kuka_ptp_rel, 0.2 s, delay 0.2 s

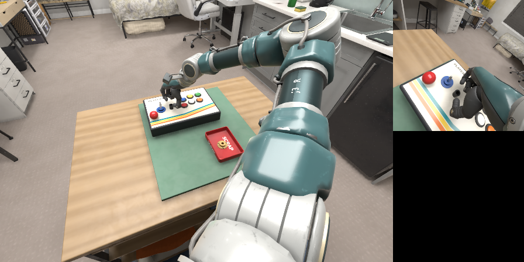R joints -19 106 -8 91 109 -25 13, 509 -498 86, 4 17 -98, 98 -22 0, 24, tips 16 20 106, 16 74 107, 6 44 74, -10 40 66, -22 39 60. Torso joints 671. Head -56 47. Camera 96 -72 558, 37 -56 -74, -83 -55 0

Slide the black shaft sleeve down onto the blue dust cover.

PTP_REL {A1 -2.62, A2 -0.41, A3 2.01, A4 -0.65, A5 -0.13, A6 0.51, A7 -0.24}
GRIP(18.1)
SET_thumb({thumb_x 0.0, thumb_y 0.9, thumb_z 0.7})
